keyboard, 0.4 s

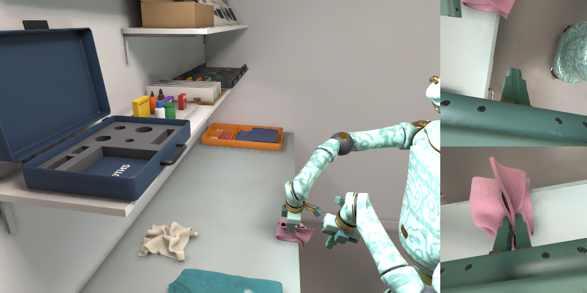R 281 754 991, 6 96 26, -20 27 -94, 8. L 367 697 827, -16 93 32, 95 24 -21, 0. Base. Camera 1606, 0 38 92, 100 0 0

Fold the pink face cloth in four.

R> a3 f3 s2 i1 x3
